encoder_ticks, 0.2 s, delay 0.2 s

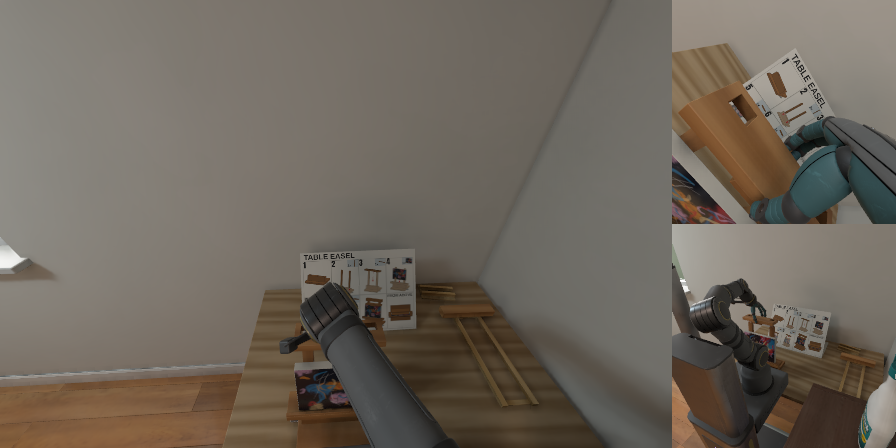R joints 0 -35 31 130 -6 55 28, 308 133 327, -8 -17 -98, 100 1 -9, 53, tips 13 8 105, 18 73 105, 3 74 105. Torso joints 528. Base. Camera 28 154 782, 84 -5 -53, -5 -100 0
2054,1655,2405,3530,1976,2679,2369,53,13,8,105,18,73,105,3,74,105,528,0,0,2048

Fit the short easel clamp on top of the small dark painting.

2050,1660,2407,3547,1980,2658,2371,38,14,29,102,18,60,104,3,65,104,528,0,0,2048
